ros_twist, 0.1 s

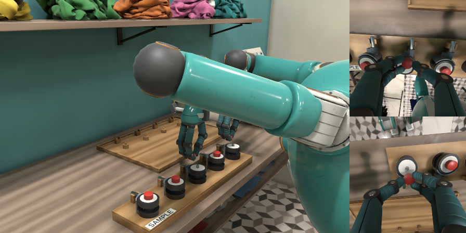R 350 -37 100, 2 5 -100, 20 98 5, 12, tips 0 -15 145, 12 16 147, -12 13 146. L 389 153 99, 2 4 -100, -17 -98 -5, 13, tips 0 16 145, 12 -14 146, -12 -13 146. Base. Camera 33 912 468, 46 -84 -30, -88 -48 1

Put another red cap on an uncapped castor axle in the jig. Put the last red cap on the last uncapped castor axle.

right_twist: {linear: {x: -0.038, y: -0.007, z: -0.003}, angular: {x: 0.00, y: 0.00, z: 0.00}}
right_gripper: {position: 0.000}
right_thumb: {thumb_x: 0.000, thumb_y: 0.000, thumb_z: 0.000}
right_index: {index_x: 0.000, index_y: 0.000, index_z: 0.000}
right_middle: {middle_x: 0.000, middle_y: 0.000, middle_z: 0.000}
left_twist: {linear: {x: -0.056, y: 0.018, z: 0.006}, angular: {x: 0.00, y: 0.00, z: 0.00}}
left_gripper: {position: 0.000}
left_thumb: {thumb_x: 0.000, thumb_y: 0.000, thumb_z: 0.000}
left_index: {index_x: 0.000, index_y: 0.000, index_z: 0.000}
left_middle: {middle_x: 0.000, middle_y: 0.000, middle_z: 0.000}
cmd_vel: {linear: {x: 0.000, y: 0.000}, angular: {z: 0.00}}
